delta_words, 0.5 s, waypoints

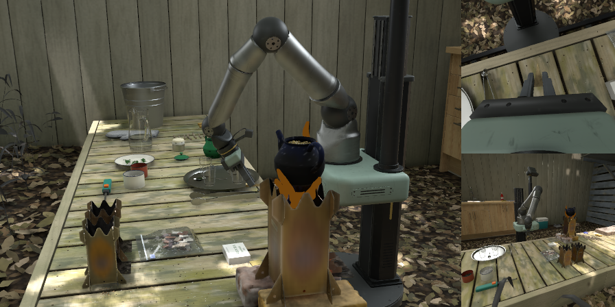R 55 547 1568, 53 85 -1, -2 0 -100, 17. Base. Camera 679, -1 28 96, 100 2 0

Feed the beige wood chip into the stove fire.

R right 0 tipaway 0 close 3 B501371500
